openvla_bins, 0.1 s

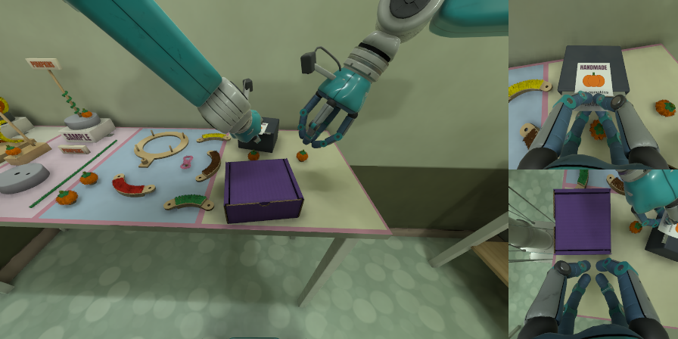R 116 -65 349, -43 72 55, 57 -26 78, 15, tips 0 -15 123, 15 0 123, 0 14 123, -15 0 123. L -5 -111 500, 21 -2 98, 79 -58 -18, 4, tips 0 9 124, 10 0 124, 0 -9 125, -10 0 124. Base. Head 0 40. Camera 1100, 0 -76 -64

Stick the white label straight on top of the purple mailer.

128 128 128 128 128 128 31 128 128 128 128 128 128 128 128 128 128 128 128 128 128 128 128 128 128 0 128 124 127 124 128 128 128 128 127 128 128 127 128 128 128 128 128
